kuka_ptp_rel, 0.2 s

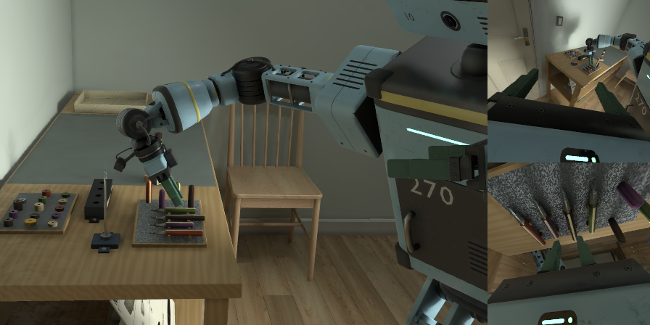R joints -20 92 26 80 -74 99 21, 288 -610 82, -42 27 -87, -53 -85 0, 31. L joints 70 46 -16 131 -77 61 -12, 405 109 393, 21 -95 -23, -98 -21 -5, 110. Torso joints 427. Base. Camera 1001 497 587, -61 -74 -30, -78 62 6

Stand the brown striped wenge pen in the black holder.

R: PTP_REL {A1 -4.04, A2 3.24, A3 -2.48, A4 -2.43, A5 3.67, A6 -4.63, A7 -3.00}
